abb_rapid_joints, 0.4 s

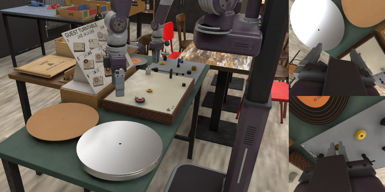R joints 20 58 46 54 0 21 -3, 452 -329 50, 1 -1 -100, -28 -96 0, 14. L joints 41 40 15 109 1 16 -7, 332 424 213, 0 -1 -100, 57 -82 1, 94. Torso joints 887. Base. Camera -60 1171 608, 32 -83 -46, -93 -37 2
T_ROB_R: MoveAbsJ [19.6,58.4,46.0,53.9,-0.4,21.2,-3.0], vmax, fine, tool0;
T_ROB_R: g_MoveTo 14.0;
T_ROB_L: MoveAbsJ [41.2,39.8,15.0,109.4,1.3,15.9,-7.5], vmax, fine, tool0;
T_ROB_L: g_MoveTo 94.0;
Set_torso [887.3];
Set_base [0.0,0.0,0.0];

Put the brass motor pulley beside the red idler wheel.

T_ROB_R: MoveAbsJ [7.7,44.1,52.3,66.1,-0.4,17.3,11.2], vmax, fine, tool0;
T_ROB_R: g_MoveTo 0.0;
T_ROB_L: MoveAbsJ [41.2,39.8,15.0,109.4,1.4,15.9,-7.6], vmax, fine, tool0;
Set_base [0.0,0.1,0.0];
